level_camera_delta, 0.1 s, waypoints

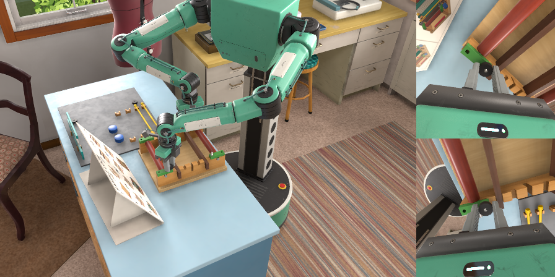R -76 1156 1465, 0 100 0, -94 0 -34, 27. L -149 1157 1187, 0 100 1, 51 -1 86, 25. Base. Camera 1267, 0 65 76, 100 0 0

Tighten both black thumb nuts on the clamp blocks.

R499500501501578499493 L500500499500578500493 B500500500
